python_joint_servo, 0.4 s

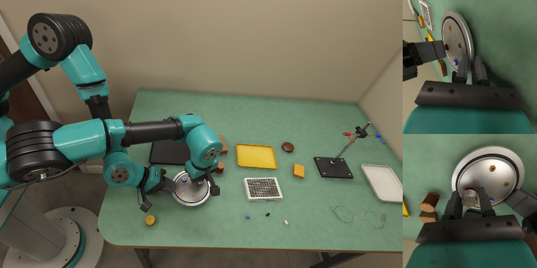R joints -24 74 43 -19 72 87, 799 48 49, 1 0 -100, -83 -56 -1, 35. L joints -13 52 115 -143 47 57, 700 20 22, 79 7 -60, -60 -6 -80, 13. Camera 758 -342 708, 5 67 -74, 100 3 9
right.servo_j([-0.413, 1.284, 0.750, -0.334, 1.262, 1.521])
right.gripper.move(0.035)
left.servo_j([-0.229, 0.916, 2.008, -2.488, 0.816, 1.000])
left.gripper.move(0.013)

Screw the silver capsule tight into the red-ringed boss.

right.servo_j([-0.412, 1.282, 0.752, -0.330, 1.256, 0.659])
left.servo_j([-0.227, 0.918, 2.004, -2.486, 0.808, 0.998])
left.gripper.move(0.009)
